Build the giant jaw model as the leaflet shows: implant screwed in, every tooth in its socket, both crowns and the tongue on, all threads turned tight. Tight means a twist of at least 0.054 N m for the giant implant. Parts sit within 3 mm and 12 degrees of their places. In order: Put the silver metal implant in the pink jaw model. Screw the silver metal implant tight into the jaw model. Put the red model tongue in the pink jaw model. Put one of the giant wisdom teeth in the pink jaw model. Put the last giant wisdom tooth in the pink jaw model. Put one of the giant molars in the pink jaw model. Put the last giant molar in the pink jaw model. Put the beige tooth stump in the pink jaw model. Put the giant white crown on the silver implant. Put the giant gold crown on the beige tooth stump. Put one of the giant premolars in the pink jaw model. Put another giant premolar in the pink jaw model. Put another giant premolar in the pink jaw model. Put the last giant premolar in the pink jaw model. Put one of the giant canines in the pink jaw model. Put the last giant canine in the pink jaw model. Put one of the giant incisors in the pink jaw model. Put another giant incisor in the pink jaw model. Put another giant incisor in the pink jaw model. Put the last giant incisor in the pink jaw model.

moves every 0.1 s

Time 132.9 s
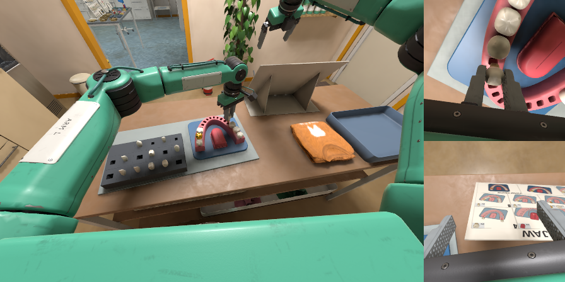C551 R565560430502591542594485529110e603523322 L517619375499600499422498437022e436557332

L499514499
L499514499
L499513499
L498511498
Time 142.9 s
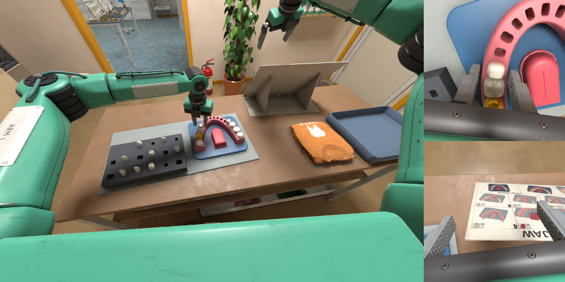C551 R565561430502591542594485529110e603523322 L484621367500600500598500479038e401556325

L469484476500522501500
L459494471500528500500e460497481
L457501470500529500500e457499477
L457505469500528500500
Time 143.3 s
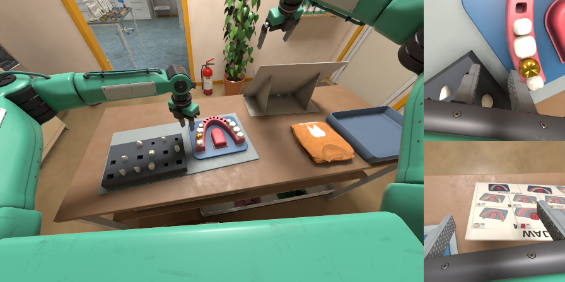C551 R565561430502591542594485529110e603523322 L470617356500600501584500445038e385553318

L458505469500528501500
L457505469500529501500
L458505469500528501500
L458506469499528501500e462502465
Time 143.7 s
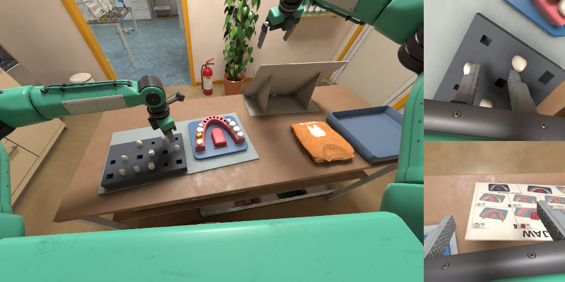C551 R565560430502591542594485529110e603523322 L452619343500600501555501416038e368555305

L460506470499527501500e465501464
L465505474500521500500
L473504480500514500500
L485502488
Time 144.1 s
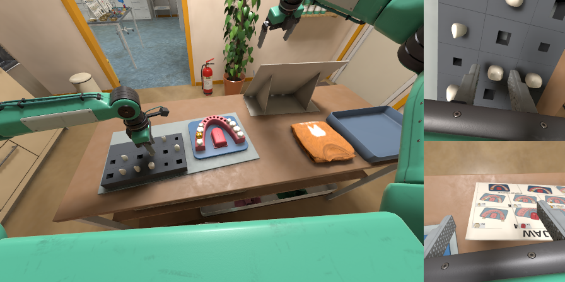C551 R565560430502591542594485529110e603523323 L438621333501600501527501404038e355556291

hold
hold
hold
L500499499
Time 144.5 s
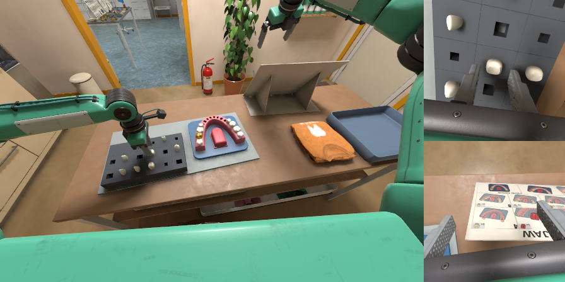C551 R565560430502591542594485529110e603523323 L436621332500600501525501403038e354556289

hold
L500504499
L500513500
L500518500
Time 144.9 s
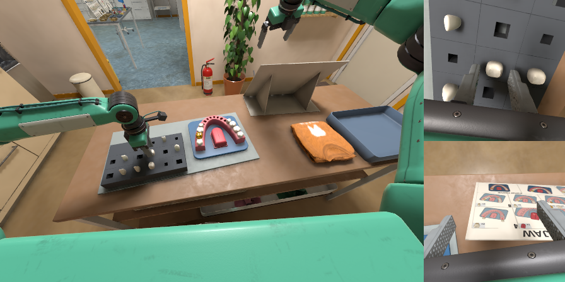C551 R565560430502591542594485529110e603523323 L436625332500600500525500403038e354557289

L500517499
L500511499
hold
hold
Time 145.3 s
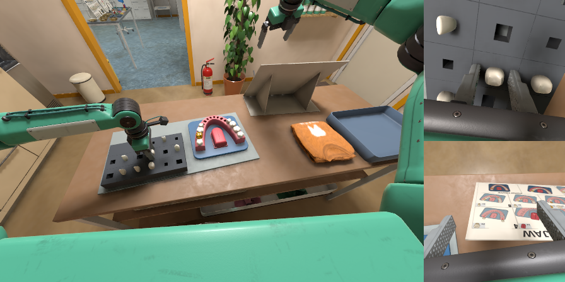C551 R565560430502591542594485529110e603523323 L436629332500600501525501403038e355560290

hold
hold
L500499499500501500462
hold
hold
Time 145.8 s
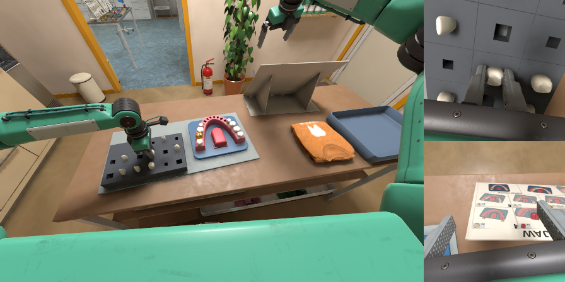C551 R565560430502591542594485529110e603523323 L436629332500600500525500403022e355560290

hold
L500497499
L500484499
L502469500e501485501
L509460504500505500500e508481509
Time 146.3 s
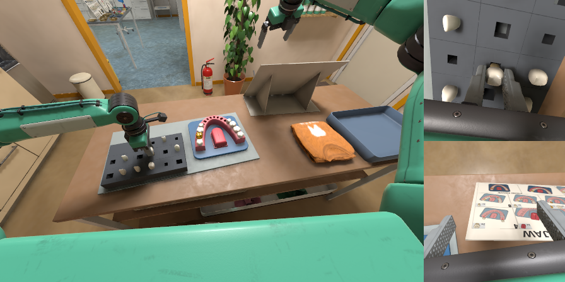C551 R565560430502591542594485529110e603523323 L436623332500600501525501403022e354557289

L519461510500511501500e515481519
L532474518500514501500e527487532
L542489524500516500500
L546496528500516500500
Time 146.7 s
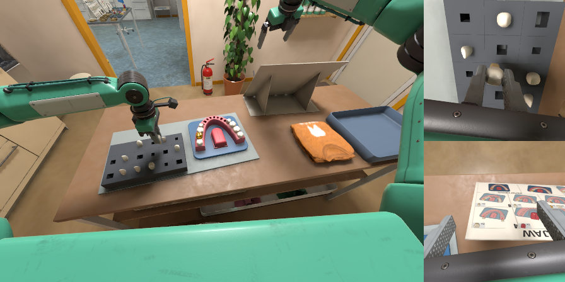C551 R565560430502591542594485529110e603523323 L448612340500600500506500400022e364551301

L546497527500516500500
L546498526501516500500
L546498527501517500500e545500532
L546498528501517499500e547497529
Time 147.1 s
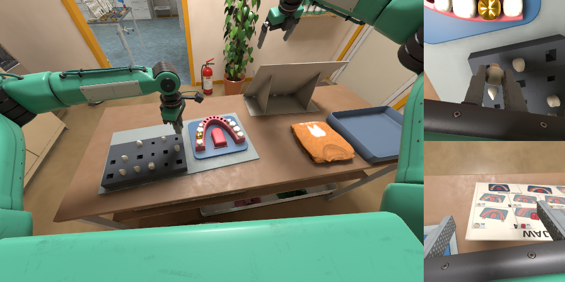C551 R565560430502591542594485529110e603523322 L468612351499600500482500402022e383551316

L546498527501516499500
L545498527501516500500
L545499527501516500500
L546499528501516500500
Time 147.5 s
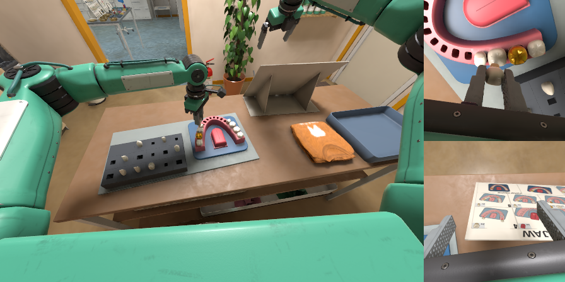C551 R565561430502591542594485529110e603523322 L487612363499600500459499409022e402551326

L545500528501516499500e551505515
L545500528501516499500e553502512
L543500527501516500500
L537500523501513500500
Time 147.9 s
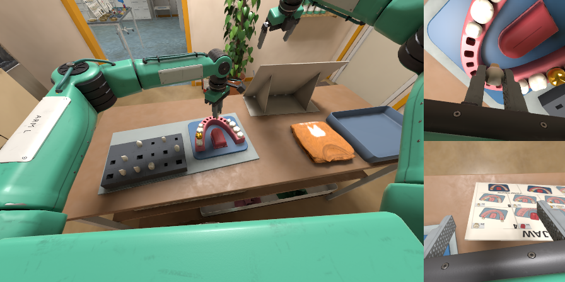C551 R565561430502591542594485529110e603523322 L506612375499600499439499421022e424552331

L529501517501509500500
L515501510502505499500
hold
hold
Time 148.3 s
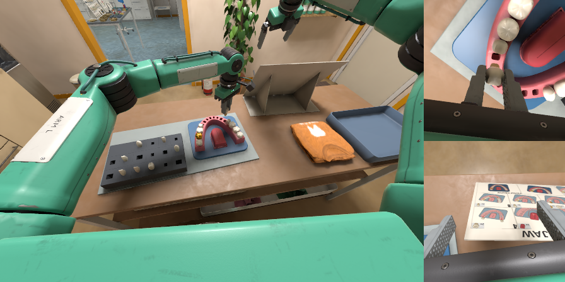C551 R565561430502591542594485529110e603523322 L514612380500600501432501426022e434554332

hold
hold
hold
L499511498
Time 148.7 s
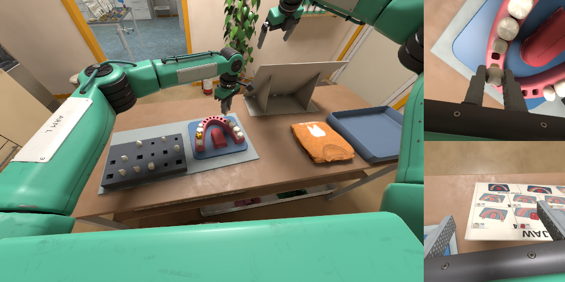C551 R565560430502591542594485529110e603523322 L514612380500600501432501426022e434554332

L499521498
L499522498
L499514499500500500500
L499513499
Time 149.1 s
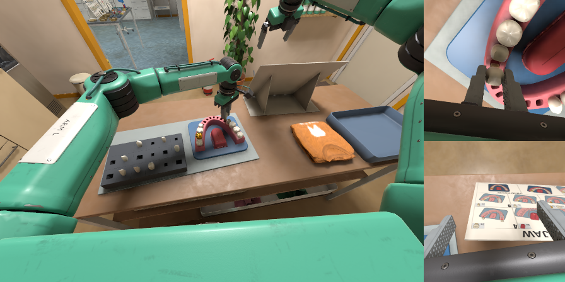C551 R565561430502591542594485529110e603523322 L514621380500600501432500426022e434558332

L499514499e504507501
L499513499e503506500
L499510500e503504500
Le503505500
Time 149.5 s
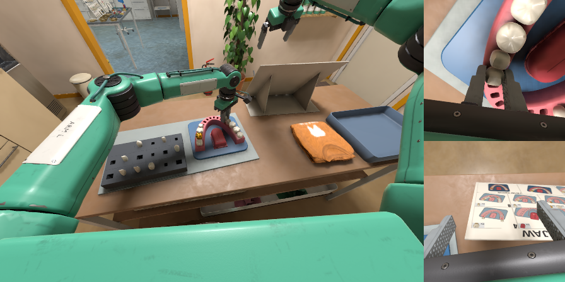C551 R565561430502591542594485529110e603523322 L514626380500600500432500426022e434561332

L499501500
hold
hold
L499499499
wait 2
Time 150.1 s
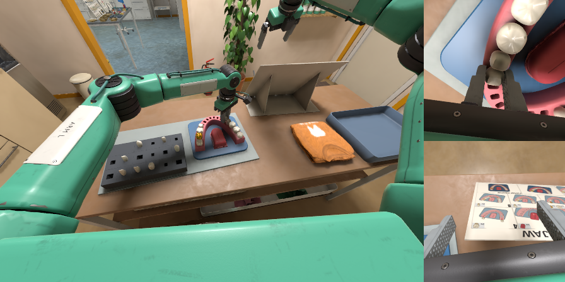C551 R565561430502591542594485529110e603523322 L514626380500600500432500426022e434561332

hold
L499499499500500500516
hold
hold
hold
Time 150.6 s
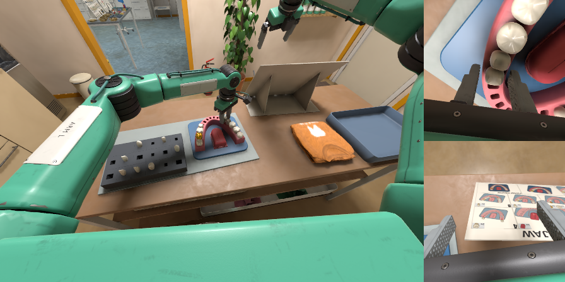C551 R565561430502591542594485529110e603523322 L514627380500600500432500426038e434561332

L499493499
L498480498
L492471492500497500500
L479475481500491500500
